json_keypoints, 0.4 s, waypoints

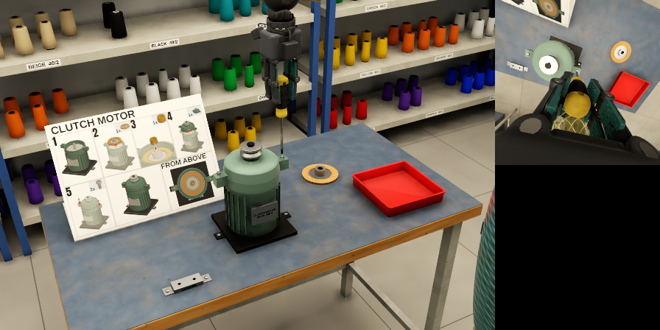R 738 -91 361, 0 0 -100, -34 -94 0, 31. Base. Camera -16 837 882, 59 -63 -52, -74 -67 -3
{"arm": {"points": [737.8, -90.7, 481.3, 746.5, -66.9, 361.3, 729.1, -114.8, 361.3]}, "base": [0.0, 0.0, 0.000]}

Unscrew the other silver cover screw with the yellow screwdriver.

{"arm": {"points": [735.0, -94.9, 481.8, 743.7, -92.0, 361.7, 725.0, -98.9, 361.8]}, "base": [0.4, 0.0, 0.000]}
